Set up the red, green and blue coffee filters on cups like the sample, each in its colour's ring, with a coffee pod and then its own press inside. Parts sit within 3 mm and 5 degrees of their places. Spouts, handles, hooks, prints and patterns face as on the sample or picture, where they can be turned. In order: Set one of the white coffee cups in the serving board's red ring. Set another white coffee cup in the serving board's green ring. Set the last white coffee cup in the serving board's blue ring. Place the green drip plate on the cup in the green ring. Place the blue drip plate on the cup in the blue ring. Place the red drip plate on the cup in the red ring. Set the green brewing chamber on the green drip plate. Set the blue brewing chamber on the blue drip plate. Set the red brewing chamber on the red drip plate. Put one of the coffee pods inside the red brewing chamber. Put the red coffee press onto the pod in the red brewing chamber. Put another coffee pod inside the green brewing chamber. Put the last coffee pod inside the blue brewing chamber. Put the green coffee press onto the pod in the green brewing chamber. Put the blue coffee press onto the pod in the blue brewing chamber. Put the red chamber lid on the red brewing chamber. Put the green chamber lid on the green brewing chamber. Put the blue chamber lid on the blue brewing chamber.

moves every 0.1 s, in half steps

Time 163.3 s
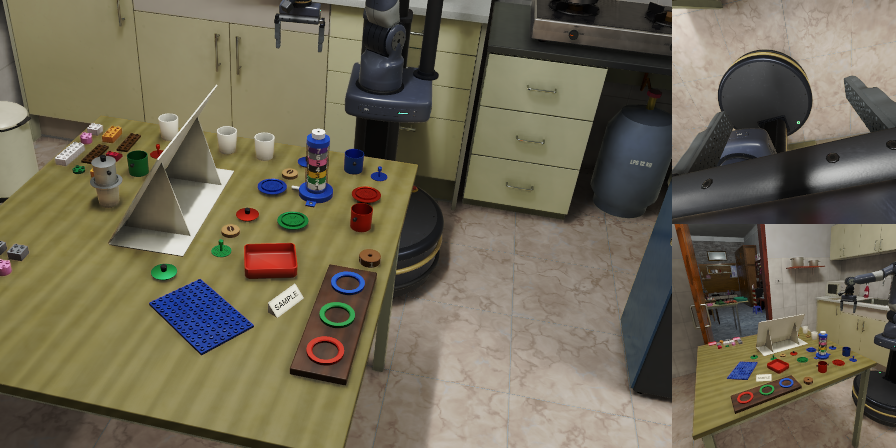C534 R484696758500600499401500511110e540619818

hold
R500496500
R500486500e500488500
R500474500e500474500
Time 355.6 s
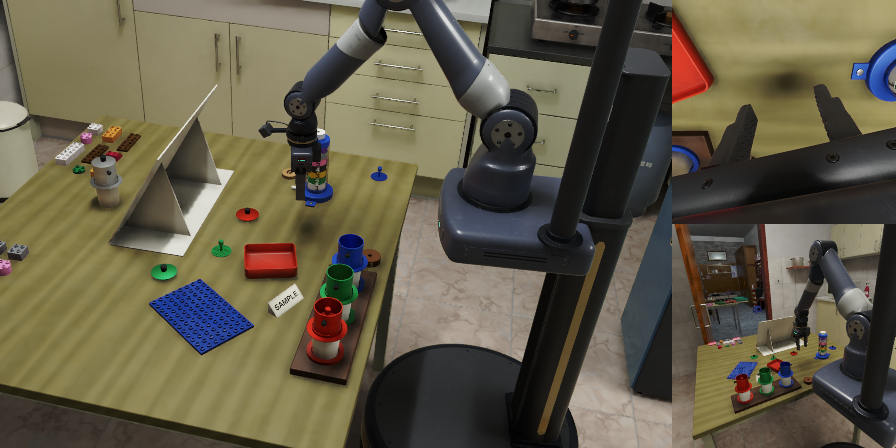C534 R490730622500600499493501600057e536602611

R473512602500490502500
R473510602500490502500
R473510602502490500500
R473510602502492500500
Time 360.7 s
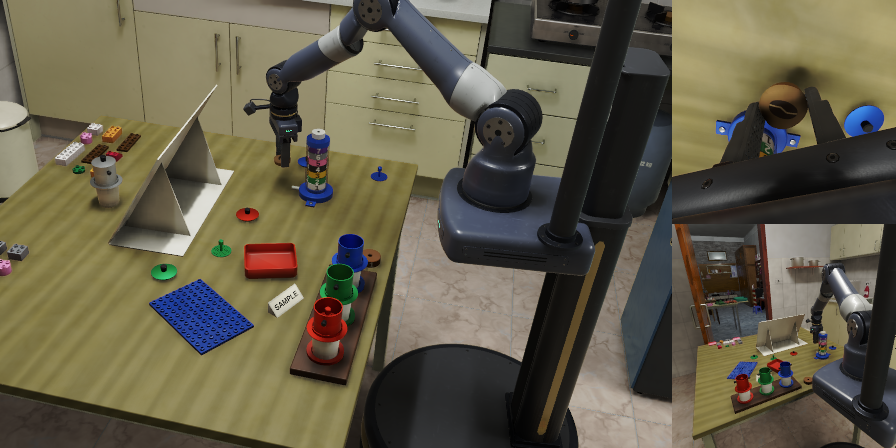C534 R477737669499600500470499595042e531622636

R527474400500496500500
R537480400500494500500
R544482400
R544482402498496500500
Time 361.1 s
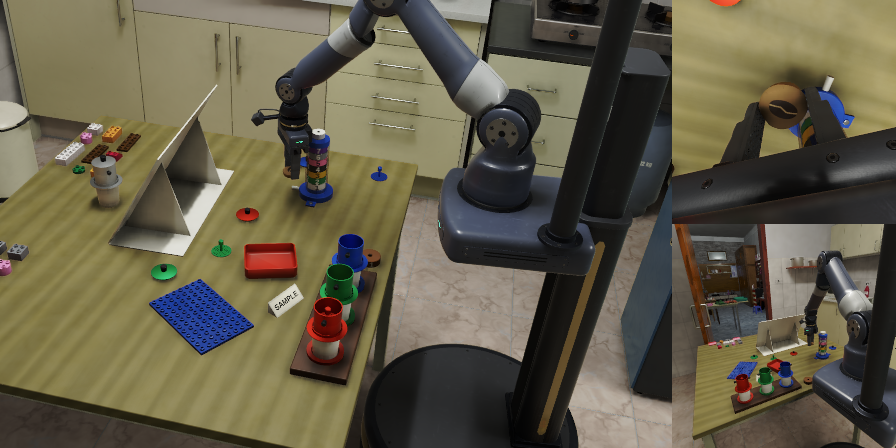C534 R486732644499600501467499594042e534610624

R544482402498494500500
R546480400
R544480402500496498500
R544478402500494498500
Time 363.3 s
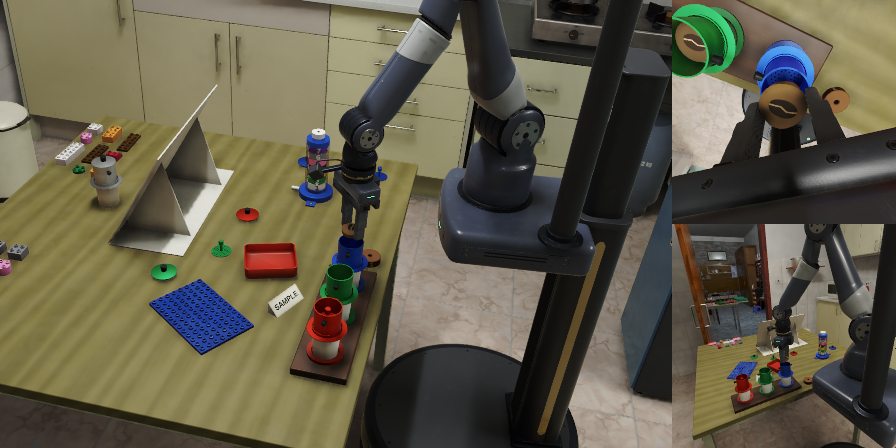C534 R520716561499600500453500588042e561585579

R498500502
hold
hold
hold
R503514503
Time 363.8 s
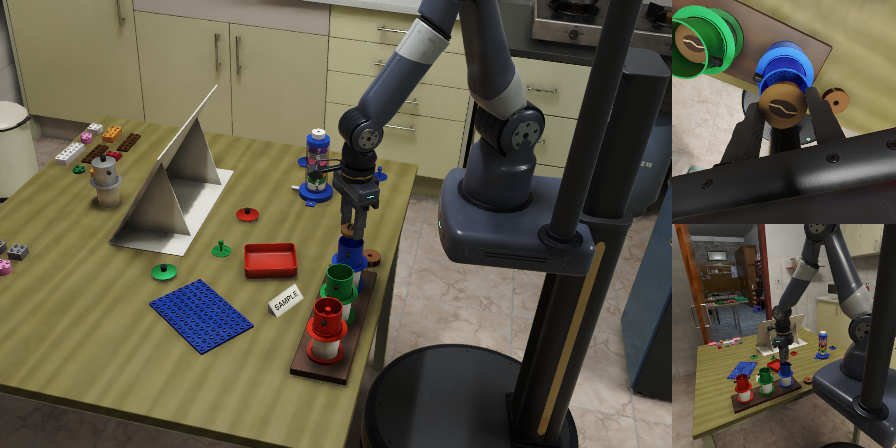C534 R520716561499600499453500588042e560585579

R503526503
R502526502
R500520502
R500512502
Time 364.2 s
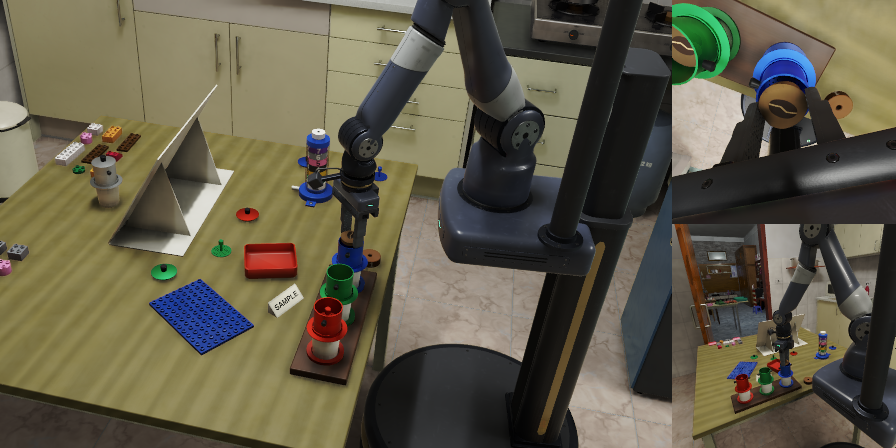C534 R520722562499600500453500588042e556588577

hold
hold
R502498502
R502498502500500500515
hold
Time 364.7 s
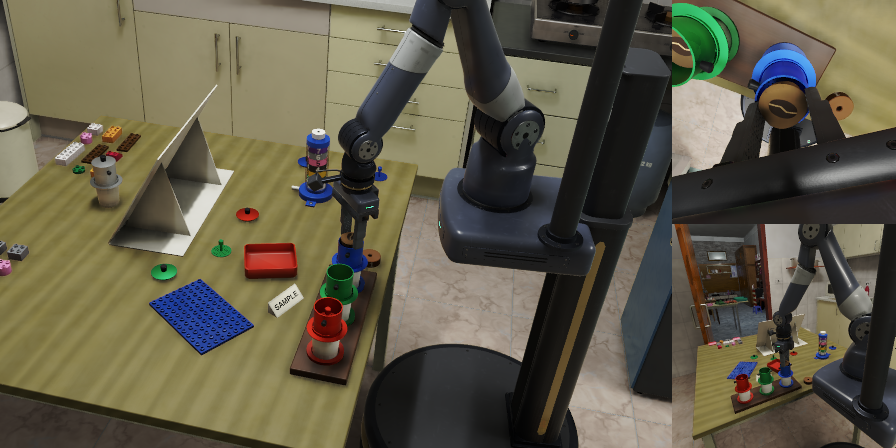C534 R520722562499600500453500588044e555588577

hold
hold
hold
hold
R500500502500500500460
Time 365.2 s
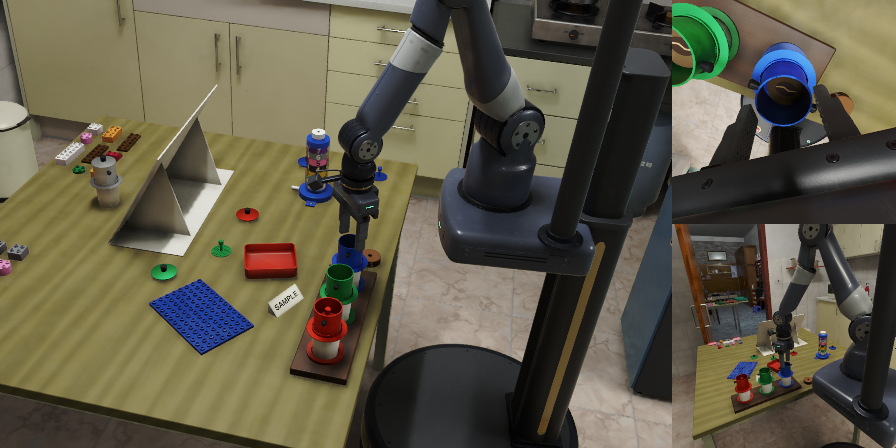C534 R520722562499600500453500588056e555588577

R500500502500500500460
R500498502500500500460
R502498502500500500460
R502500502500500500466
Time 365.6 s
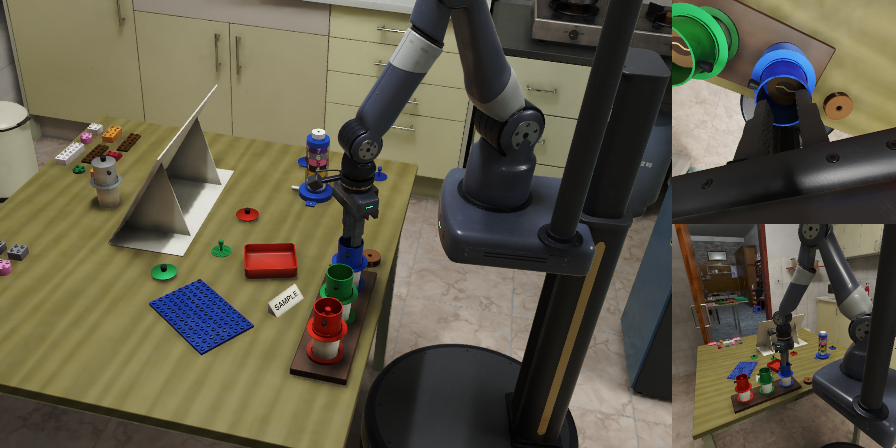C534 R520722562499600500453500588021e555588577

hold
hold
R500498500
hold
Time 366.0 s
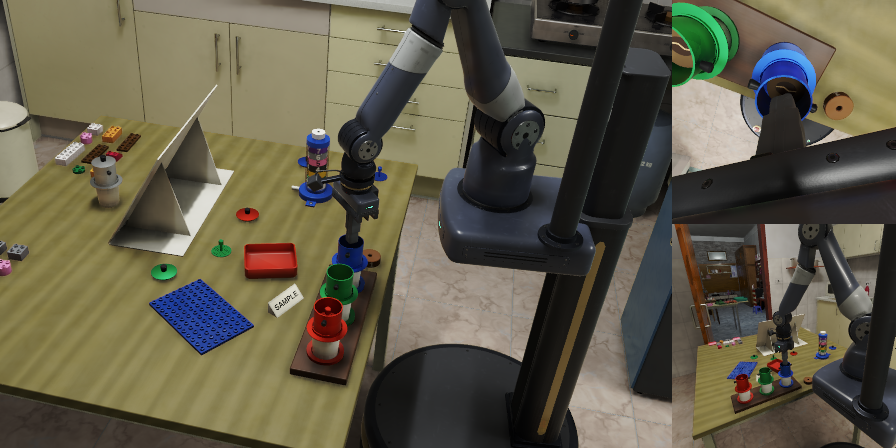C534 R520722562499600500453500588000e555588576

hold
R500508502
R500524502
R500536502
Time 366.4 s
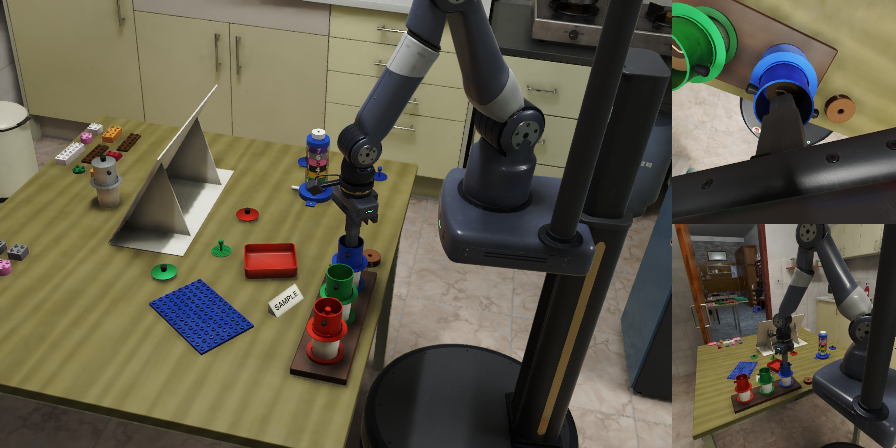C534 R520725562499600500453500588000e553590576

R500538502
R500530502
R502518502
hold
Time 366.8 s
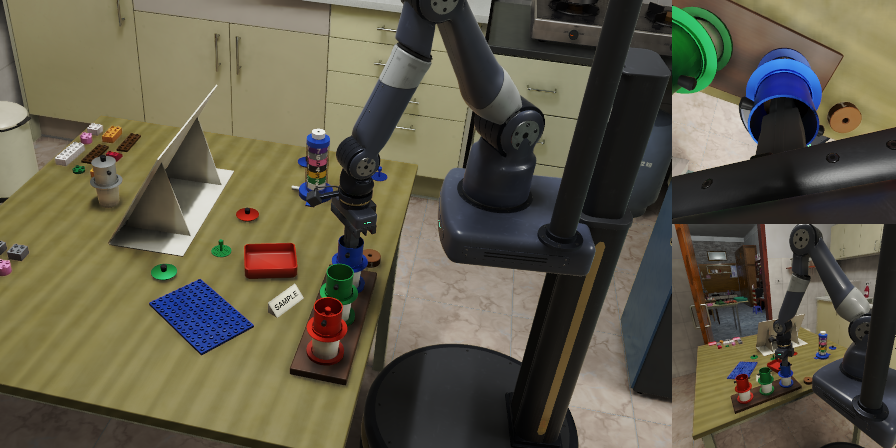C534 R520731562499600500453500588000e548594573

R502502502
hold
R500502502500504500500
R500502500500508500500
R502502500500508500500
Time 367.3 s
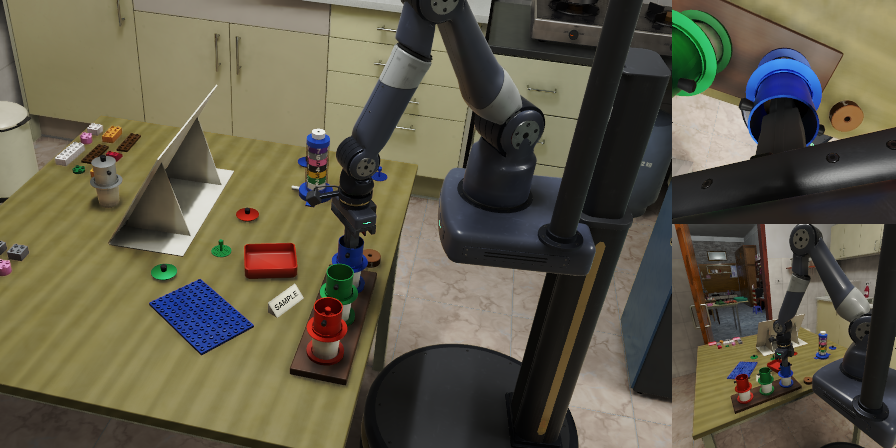C534 R520731561499600500456500590000e548594573

R502502500500508500500
R502502502500508500500
hold
hold
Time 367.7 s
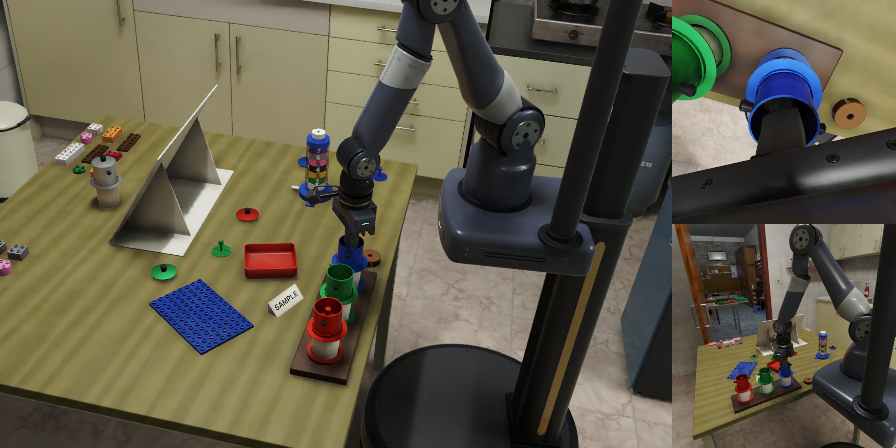C534 R520731561499600500460500592000e548594573

R502494502500502500500
R502484502
R500470502
R500456502
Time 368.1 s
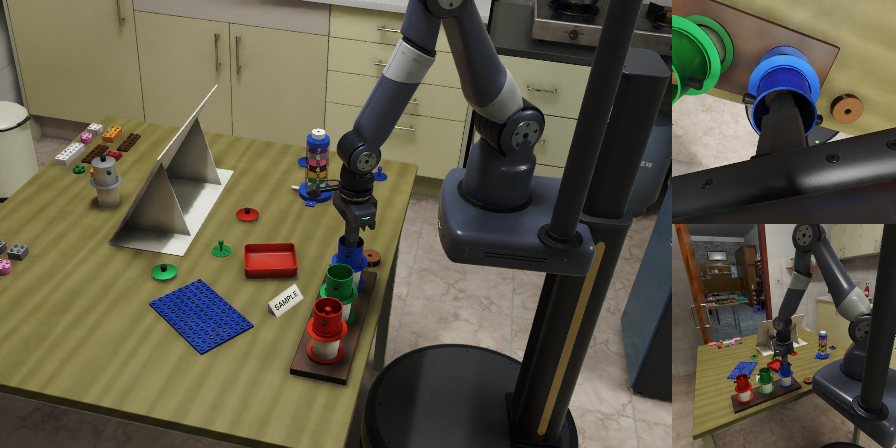C534 R520727561499600500461500592000e550592574

R500454502
R502464502
R502478502
R500490502
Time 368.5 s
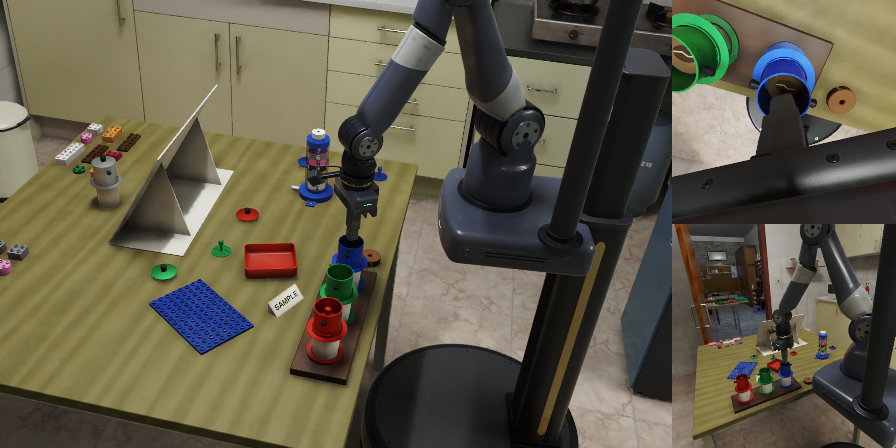C534 R520720562499600500461500592000e557587577

hold
hold
hold
R497482503500500500530
R485468507
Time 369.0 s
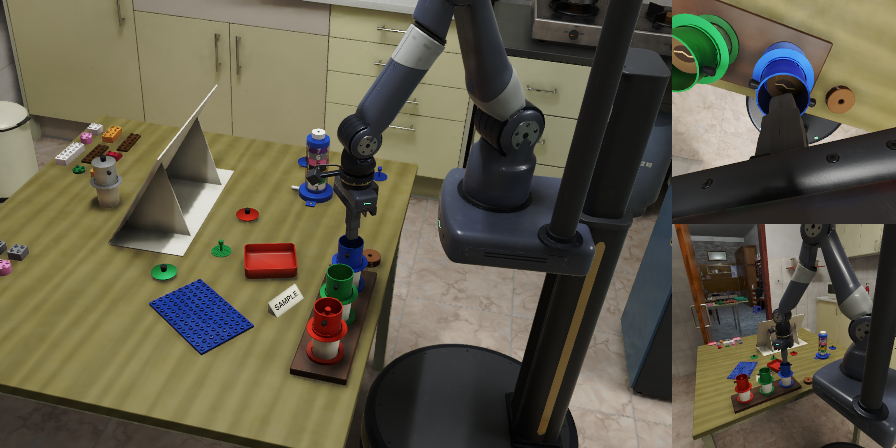C534 R520719562500600500461500592003e558587578

R455468520
R423476533
R409488541
R405496543
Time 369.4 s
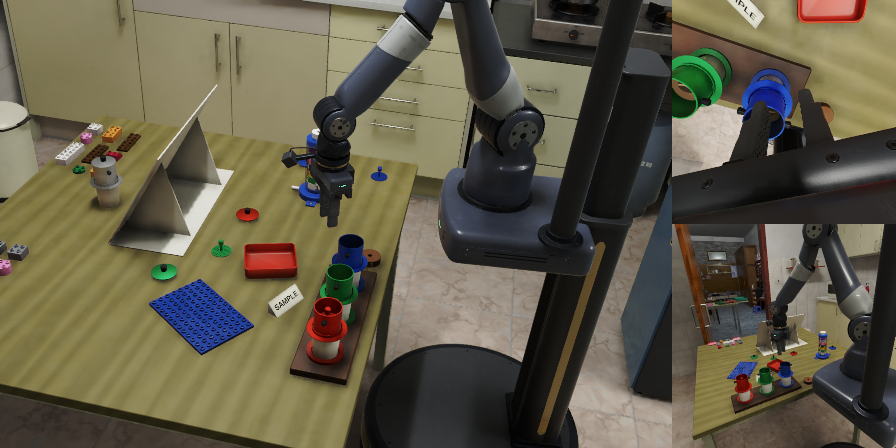C534 R505713568500600500461500592030e554588582

R405498541
R405498541
R405500541
R405500541
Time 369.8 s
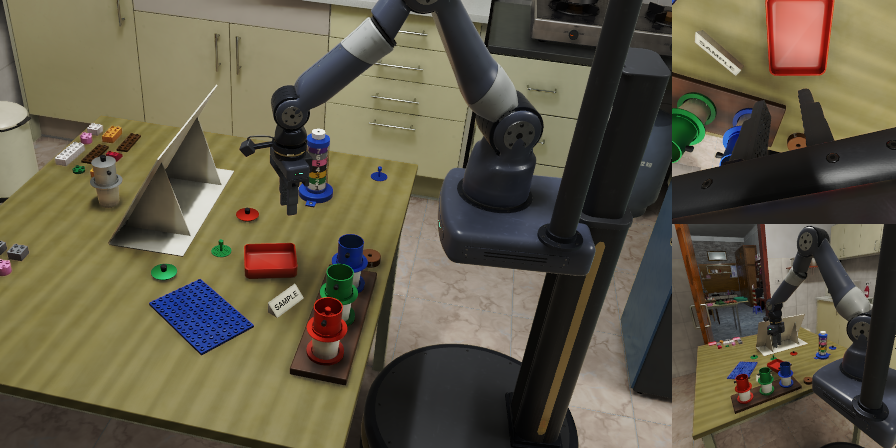C534 R484713577500600500461500592030e543595586

R405498541
R407500541
R409510541
R412524540
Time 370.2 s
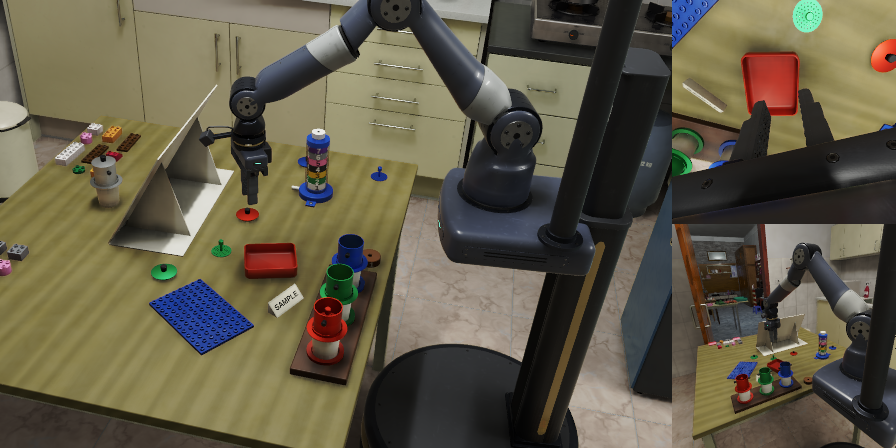C534 R463714585500600500461500592030e531606590

R425548533
R442572525
R461588517
R478590511
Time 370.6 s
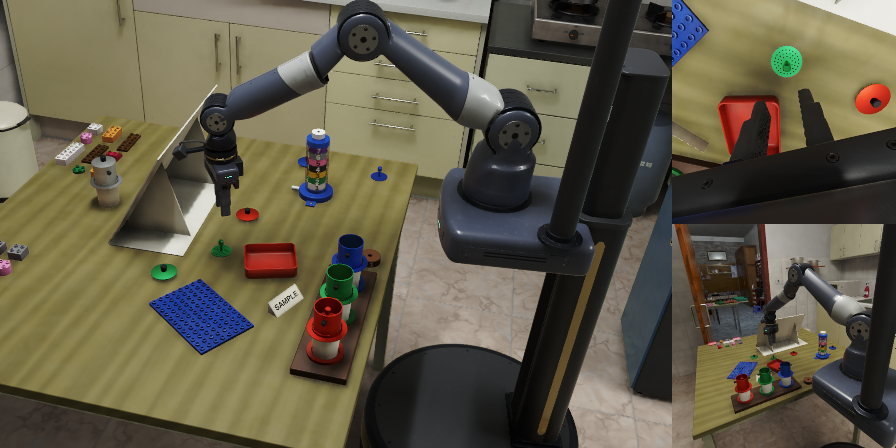C534 R449728591500600500461500592030e519623593

R493572504
R498550500
R500524500
hold
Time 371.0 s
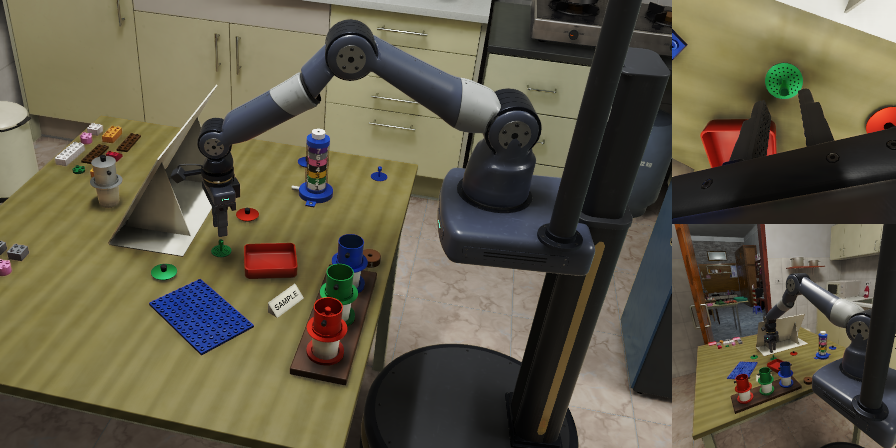C534 R447740592500600500461500592030e515631593

hold
hold
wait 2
R504496501
hold
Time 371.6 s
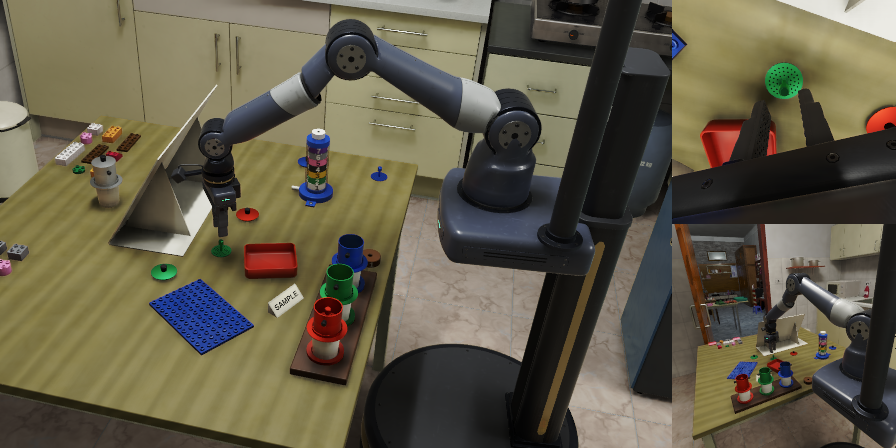C534 R448740592499600500461500592030e515631593

hold
hold
R502512500
R502524500
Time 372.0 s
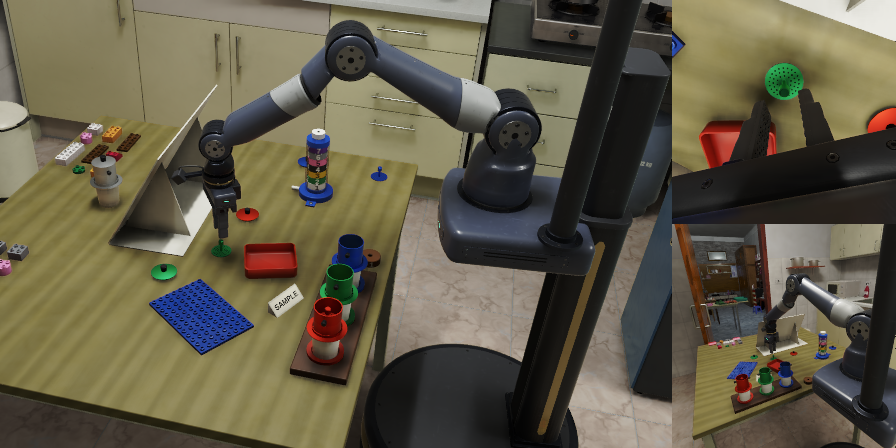C534 R448742592500600500461500592030e515631593

R502532500
R502534502498500500500
R502528502
R500518502
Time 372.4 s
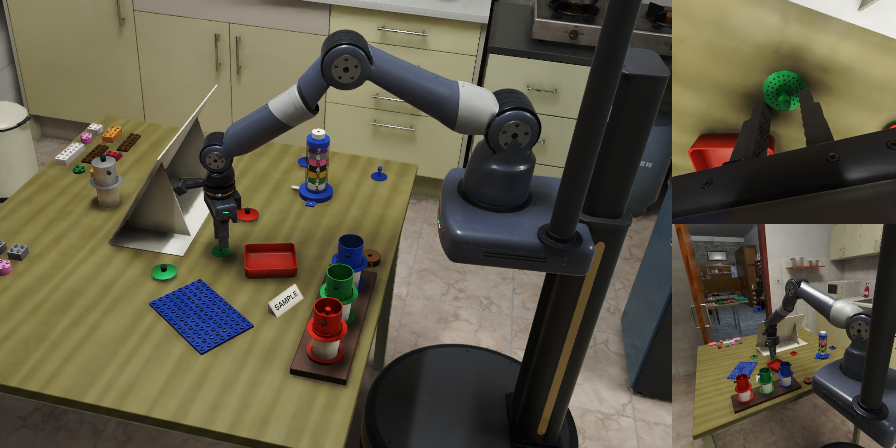C534 R448749592500600499461501592030e513636593

R500508500
hold
hold
R502498502500500500479
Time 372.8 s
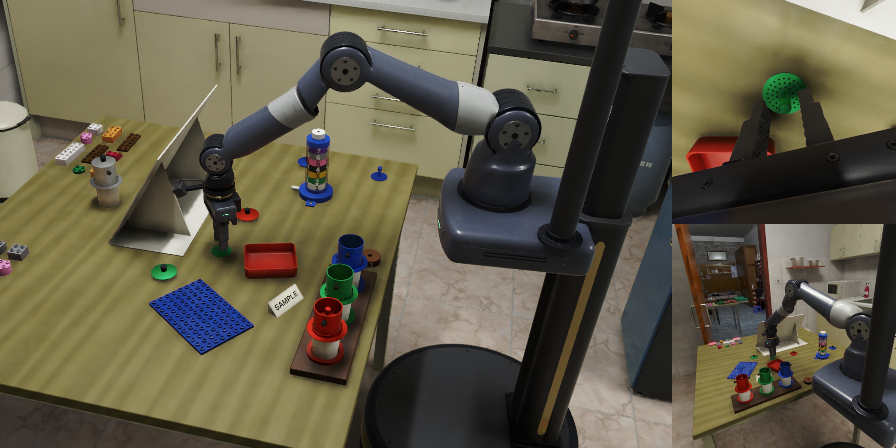C534 R447750592499600499461500592028e513637593

hold
hold
hold
R502496502
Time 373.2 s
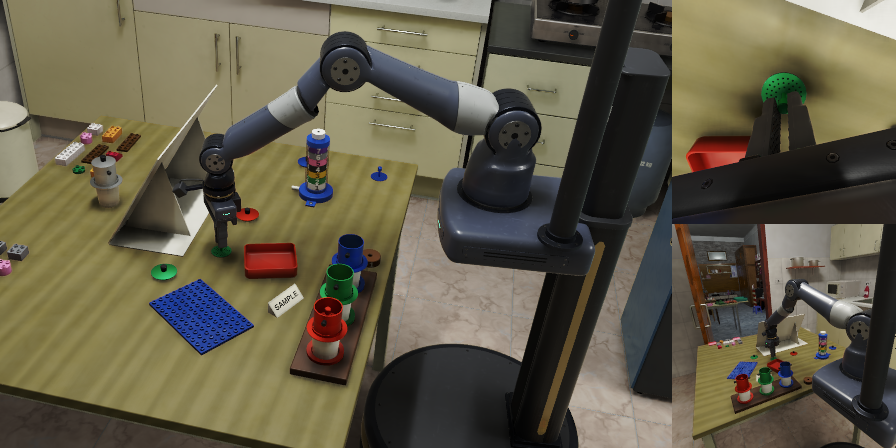C534 R447750592500600499461500592010e513637593

R502480500
R502458500500500500497
R502430500
R506412499
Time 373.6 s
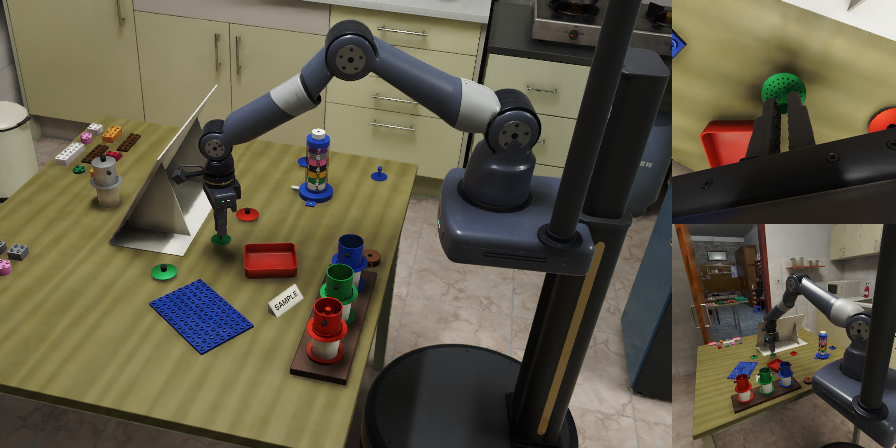C534 R448738591499600499461500592010e515631593

R511400494
R516400488
R524404480
R537410471
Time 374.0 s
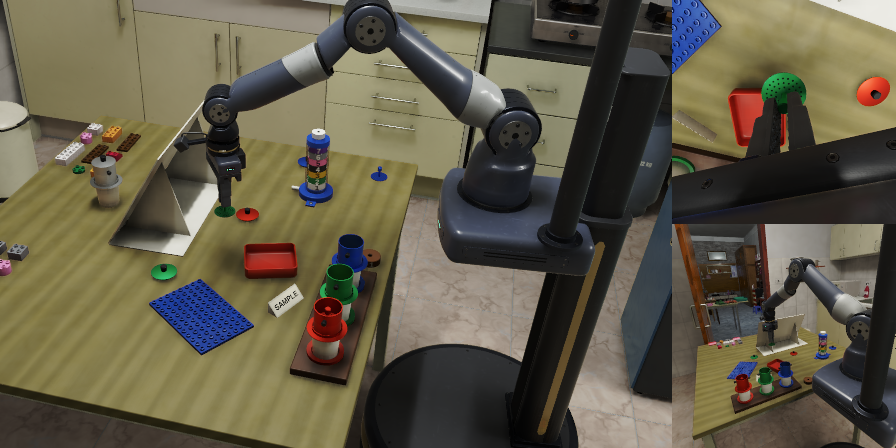C534 R452717588499600499461500592010e523617592

R551426460
R565444449
R573468441
R577486438
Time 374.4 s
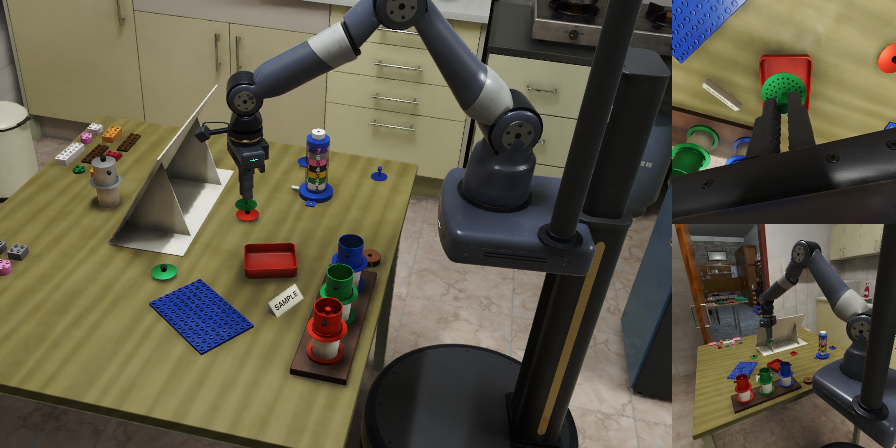C534 R464708578499600500461500592010e534603587

R578496436
R580498435
R578500436
R578498436
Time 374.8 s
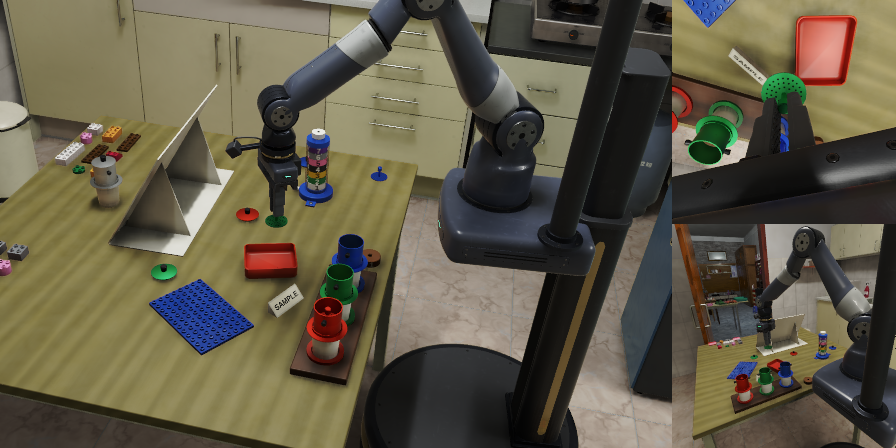C534 R483708561499600500461500592010e544595580

R580498435
R578498438
R580500435
R578502436
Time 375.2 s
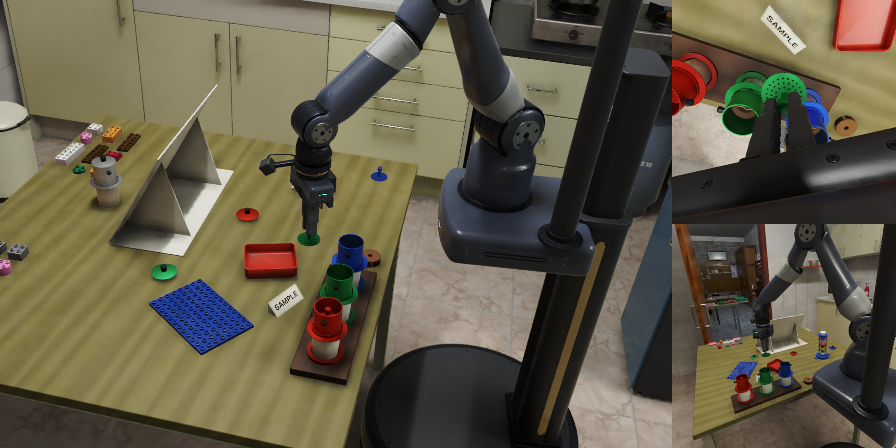C534 R501708547499600500461500592010e553590574

R577506438
R570512444
R553520460
R532522477
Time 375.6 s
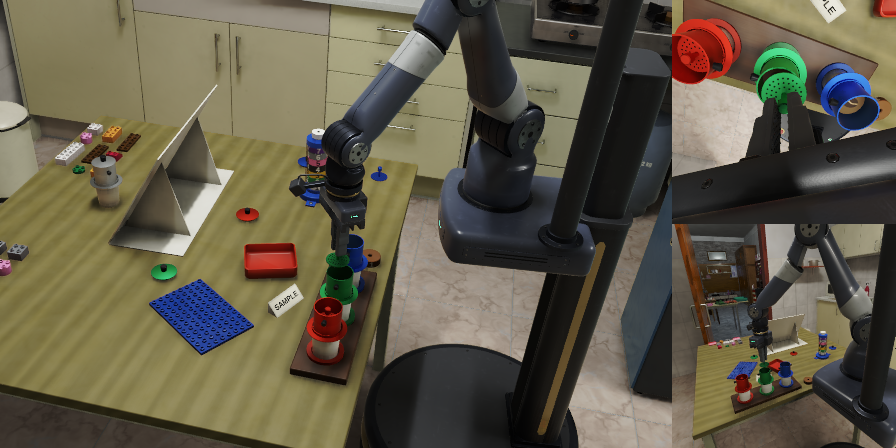C534 R513711537499600500461500592010e559589568

R514514491
hold
hold
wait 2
R500500502
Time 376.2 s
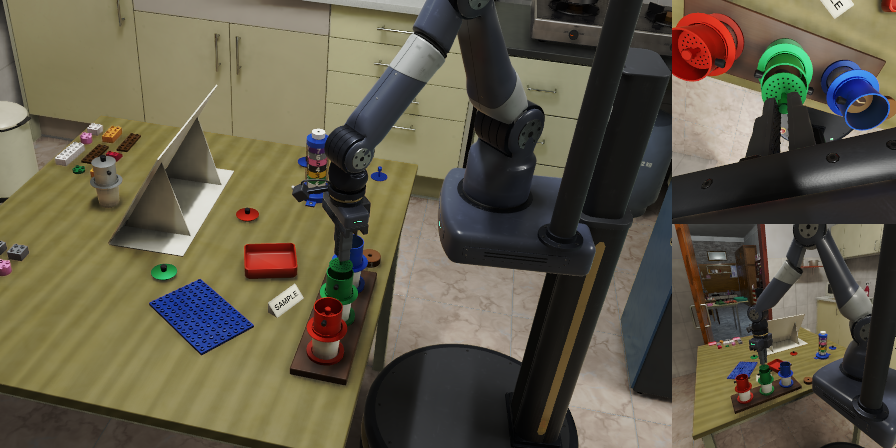C534 R515712535500600499461501592010e559589567

hold
hold
R500498502
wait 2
R500512502
R500524502
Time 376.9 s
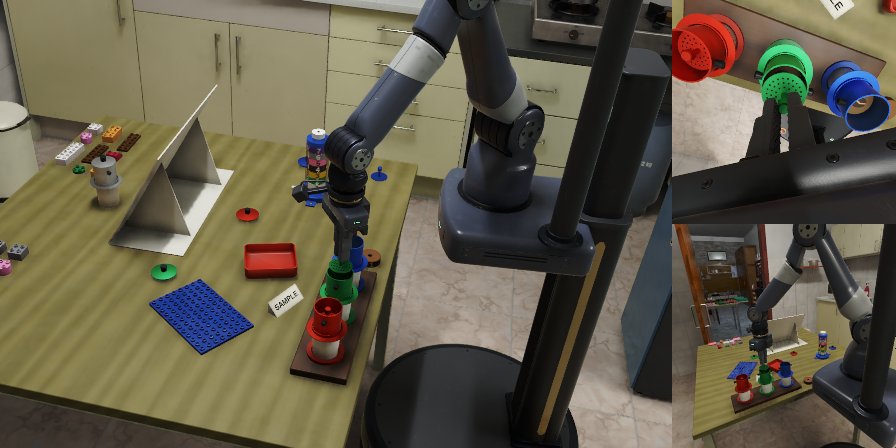C534 R515713535500600499461501592010e558590566

R500526502
R501522504
R501520504
R502520502
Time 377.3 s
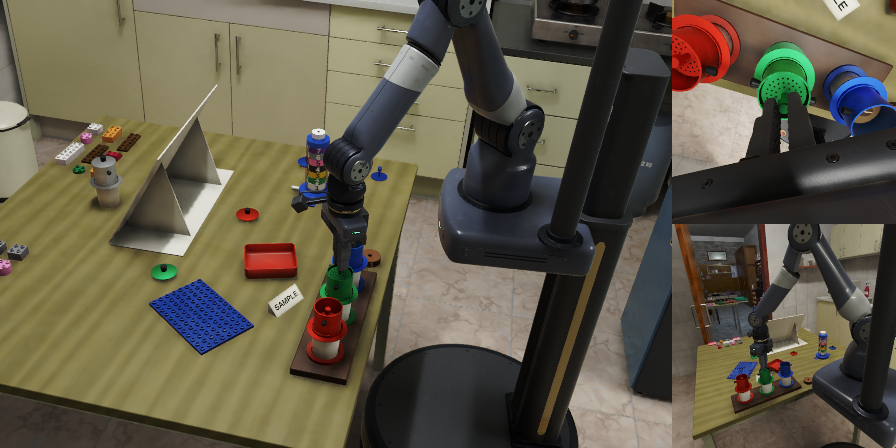C534 R514719535500600499461501592010e555592564

R502520502
R500520502
R500520502
R500518502
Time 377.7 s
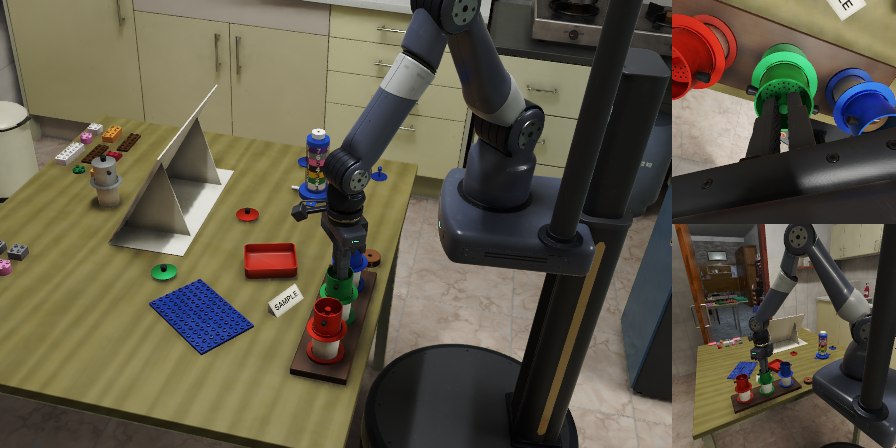C534 R514724535500600499461501592010e552595562

R502510502
hold
hold
R500498502
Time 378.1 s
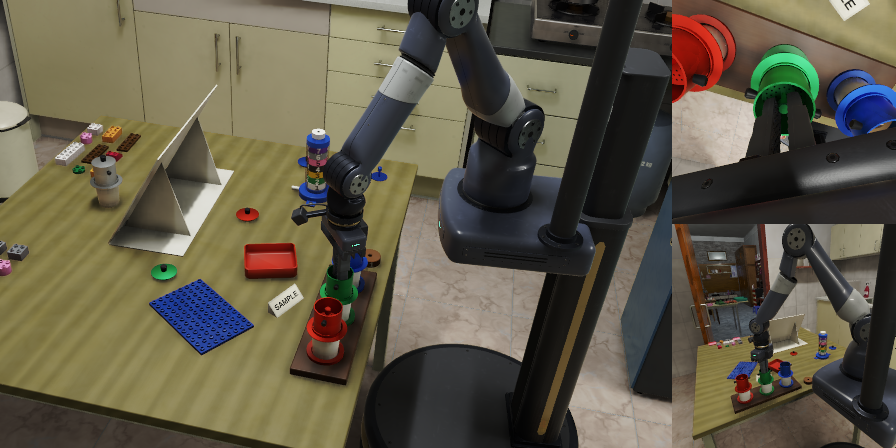C534 R515726535500600499461501592010e551596562

R500498502500500500509
hold
hold
hold
R500496502
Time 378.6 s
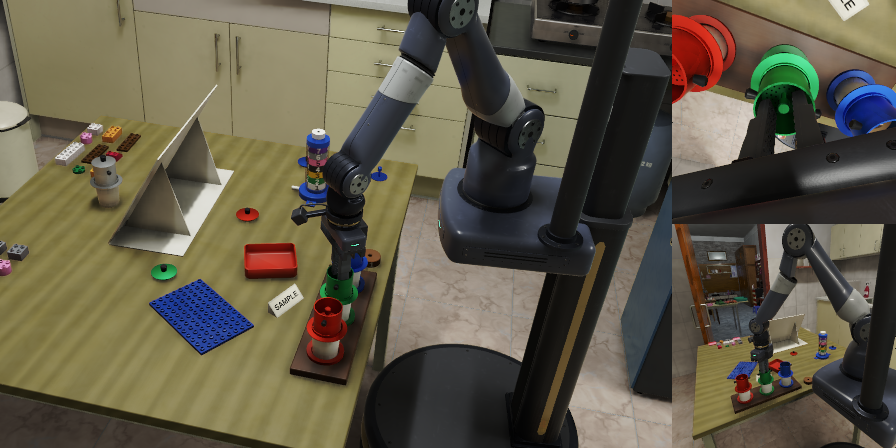C534 R514725535500600499461500592019e551596562

R500486502
R501472506
R507456521500502500500
R509448541500506500500
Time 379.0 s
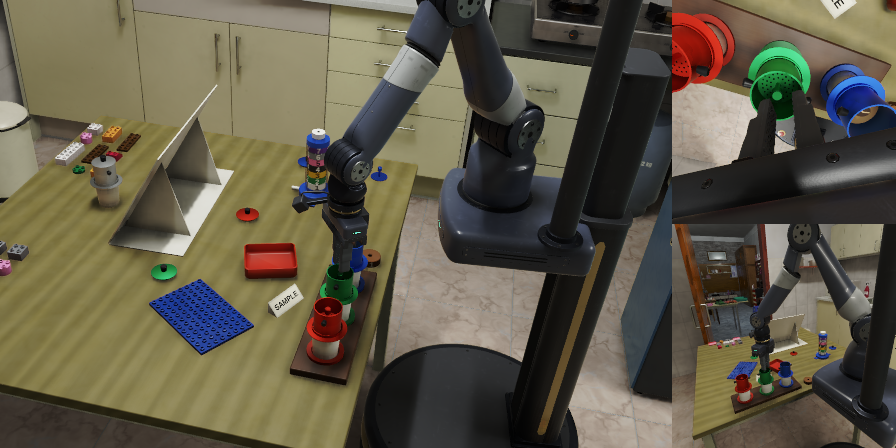C534 R515718538500600499462500592019e555592565

R515462570500510500500
R519478596500512500500
R522490608500512500500
R522494610500512500500
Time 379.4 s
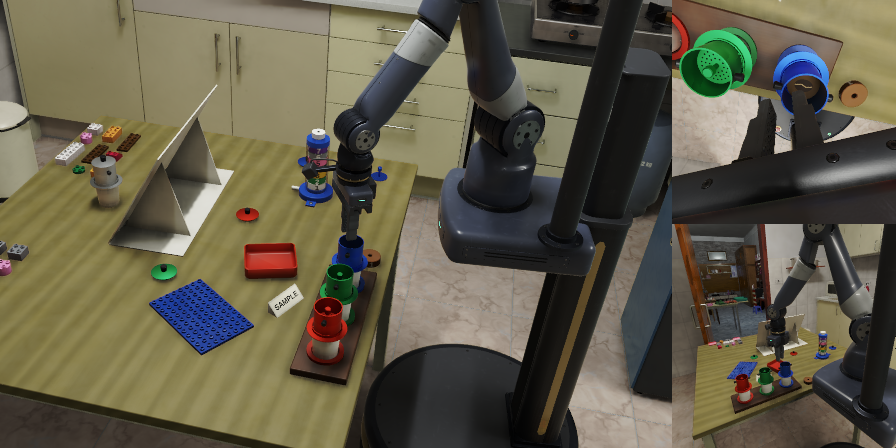C534 R519714559500600499470501595019e561586576

R522496610502514500500
R522498610502514500500
R522498608502512500500
R522500608502512500500
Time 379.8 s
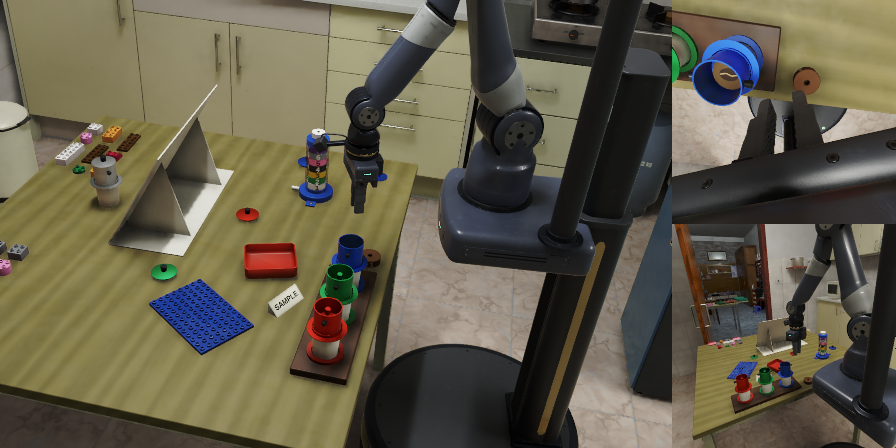C534 R523714582500600499480501598019e564582588

R520500608500514502500
R520500610500514502500
R522500610502512500500
R522500610502512500500
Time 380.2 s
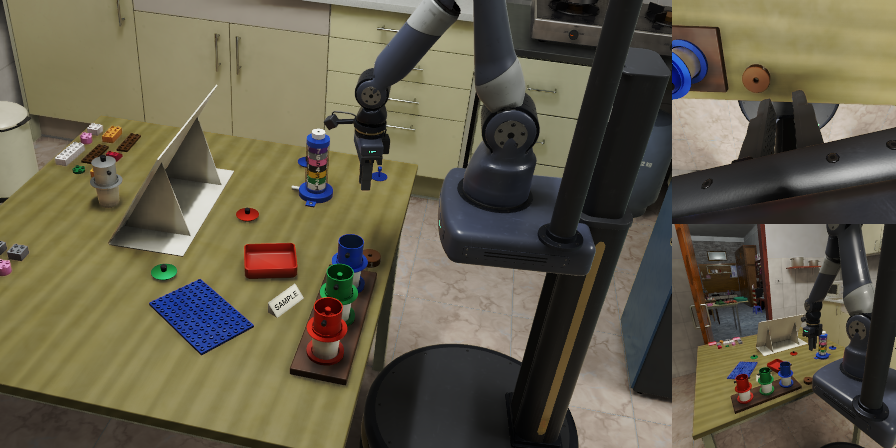C534 R528714606499600499490501599019e567581599

R520500610502514500500
R520500610502514500500
R520500610502512500500
R520500610502512500500
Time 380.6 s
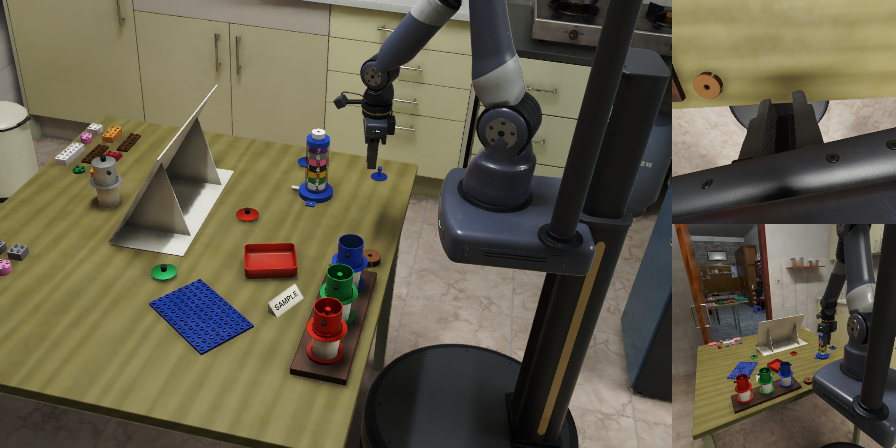C534 R532714630499600499500501600019e569582610

R520500610502514500500
R520500610502514500500
R520502610502512500500
R520506610502512500500
